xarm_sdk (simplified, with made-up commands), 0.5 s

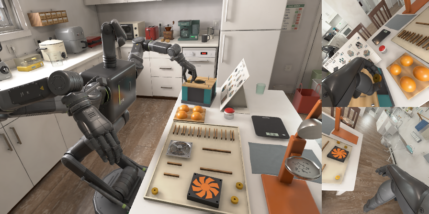R 274 -456 1068, 0 0 -100, 94 -35 0, 96, tips 15 -12 123, 21 106 124, 4 106 125, -13 107 122, -28 104 102. L 348 417 962, 1 0 -100, -100 4 -1, 20, tips 15 -28 124, 24 -63 125, 7 -63 125, -10 -43 55, -22 -42 51. Base. Camera 600 -839 1452, -31 83 -47, 95 32 -6
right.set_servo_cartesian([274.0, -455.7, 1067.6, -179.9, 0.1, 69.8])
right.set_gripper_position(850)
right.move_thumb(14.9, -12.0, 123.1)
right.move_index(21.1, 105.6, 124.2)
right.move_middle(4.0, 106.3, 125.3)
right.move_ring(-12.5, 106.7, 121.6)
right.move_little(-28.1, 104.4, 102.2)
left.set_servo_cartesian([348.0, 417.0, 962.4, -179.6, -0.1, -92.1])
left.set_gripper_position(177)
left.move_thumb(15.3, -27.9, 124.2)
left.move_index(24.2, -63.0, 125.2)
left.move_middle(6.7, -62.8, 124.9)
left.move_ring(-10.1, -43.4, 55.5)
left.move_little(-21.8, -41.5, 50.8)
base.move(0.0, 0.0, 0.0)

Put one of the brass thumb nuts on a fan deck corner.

right.set_servo_cartesian([274.1, -455.8, 1067.8, -179.9, 0.2, 69.8])
left.set_servo_cartesian([302.2, 494.8, 952.0, -179.7, 0.0, -85.5])
left.set_gripper_position(44)
left.move_thumb(17.3, -41.9, 120.2)
left.move_index(23.0, -55.9, 123.2)
left.move_middle(6.3, -56.0, 122.3)
left.move_ring(-10.2, -43.7, 55.3)
left.move_little(-21.4, -41.5, 50.8)
base.move(0.0, 0.1, 0.0)
